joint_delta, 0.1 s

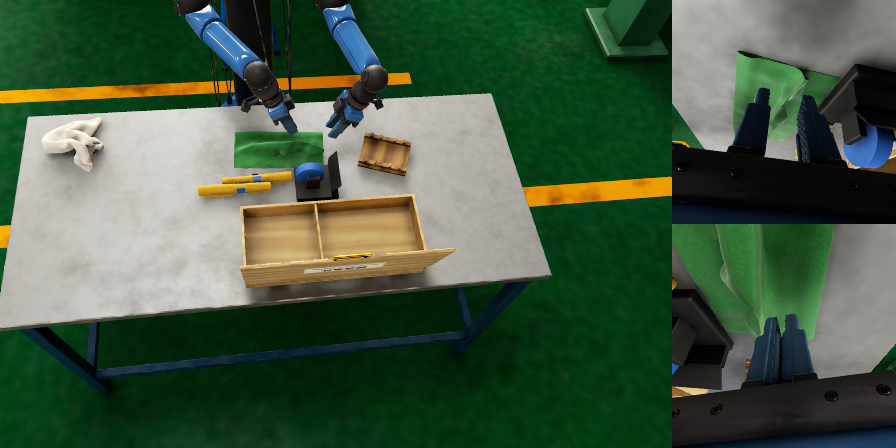R joints -30 7 86 17 -73 -64, 461 74 923, 16 41 -90, -98 0 -17, 6. L joints 11 9 86 28 -98 -98, 495 192 943, 3 -47 -88, 100 0 4, 28. Torso joints 836. Base. Camera 1534 -88 2312, -46 15 -88, 18 98 8

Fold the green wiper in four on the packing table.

R497488492514529489502 L464493525441502532500 B500500500
